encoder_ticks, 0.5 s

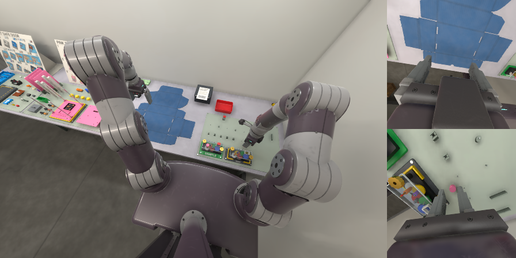R joints 5 20 38 105 1 18 106, 381 -214 47, -1 1 -100, 93 -36 -1, 30. L joints 33 29 2 97 0 53 -33, 418 416 212, 0 0 -100, 0 -100 0, 94. Torso joints 696. Base. Camera 8 16 751, 48 12 -87, 24 -97 0
2102,2277,2478,3237,2058,2255,3251,30,2419,2374,2067,3153,2049,2646,1676,94,696,0,0,2048

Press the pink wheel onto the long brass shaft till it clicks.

2107,2293,2485,3226,2046,2237,3270,30,2419,2374,2067,3153,2048,2646,1676,94,696,0,0,2048
